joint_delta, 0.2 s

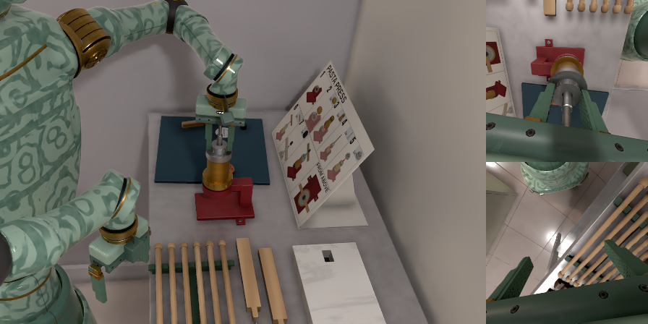R joints 96 8 -110 107 109 -84 124, 348 15 149, 0 0 -100, 0 100 0, 110. L joints -27 79 27 131 117 -114 -168, 300 409 207, 0 0 -100, -87 -49 0, 37. Torso joints 381. Base. Camera 883 -502 1039, -38 67 -63, 84 54 7

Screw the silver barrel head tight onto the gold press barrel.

R500501500500500500499500 L502505494501498508500463 B500500500
